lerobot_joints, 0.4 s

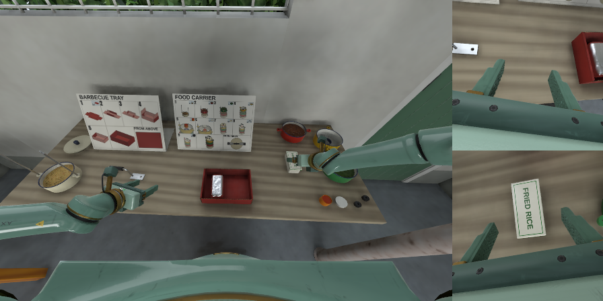R joints 94 46 -145 93 21 -33 -57, 524 -348 100, 59 0 -80, 0 -100 0, 98. L joints 74 78 -124 131 0 -49 -74, 366 301 159, 68 -18 -71, -27 -96 -2, 68. Torso joints 411. Base. Head 0 52. Camera 118 0 682, 62 0 -78, 0 -100 0
{"right_j1.pos": 93.5, "right_j2.pos": 45.8, "right_j3.pos": -145.3, "right_j4.pos": 93.1, "right_j5.pos": 20.7, "right_j6.pos": -33.0, "right_j7.pos": -56.8, "right_grip.pos": 89, "left_j1.pos": 73.8, "left_j2.pos": 78.2, "left_j3.pos": -124.1, "left_j4.pos": 131.0, "left_j5.pos": 0.0, "left_j6.pos": -49.0, "left_j7.pos": -74.2, "left_grip.pos": 62, "t1.pos": 411.4, "forward.pos": 0.0, "left.pos": 0.0, "turn_left.pos": 0.0, "pan.pos": 0.0, "tilt.pos": 51.5}

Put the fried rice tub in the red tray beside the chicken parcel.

{"right_j1.pos": 91.8, "right_j2.pos": 44.1, "right_j3.pos": -142.8, "right_j4.pos": 91.3, "right_j5.pos": 29.2, "right_j6.pos": -37.1, "right_j7.pos": -58.0, "right_grip.pos": 89, "left_j1.pos": 73.5, "left_j2.pos": 77.9, "left_j3.pos": -124.1, "left_j4.pos": 130.8, "left_j5.pos": -0.3, "left_j6.pos": -49.0, "left_j7.pos": -73.9, "left_grip.pos": 62, "t1.pos": 412.6, "forward.pos": 0.0, "left.pos": 0.0, "turn_left.pos": 0.0, "pan.pos": 0.1, "tilt.pos": 51.5}
